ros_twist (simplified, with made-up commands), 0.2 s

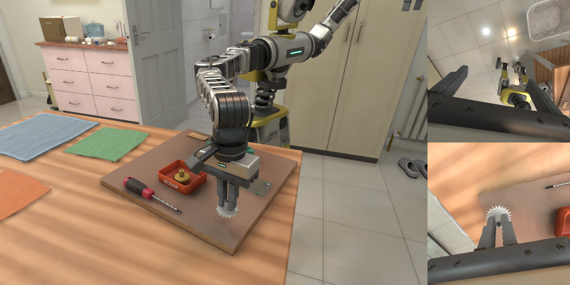R 418 -651 1021, 0 0 -100, -96 -27 0, 13. L 386 265 1375, 0 0 -100, 0 -100 0, 110. Base. Camera 733 -957 1400, -67 57 -47, 65 76 0

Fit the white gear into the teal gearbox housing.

right_twist: {linear: {x: -0.055, y: 0.068, z: 0.045}, angular: {x: -0.01, y: 0.00, z: 0.04}}
right_gripper: {position: 0.009}
left_twist: {linear: {x: 0.000, y: 0.000, z: 0.000}, angular: {x: 0.00, y: 0.00, z: 0.00}}
left_gripper: {position: 0.110}
cmd_vel: {linear: {x: 0.000, y: 0.000}, angular: {z: 0.00}}
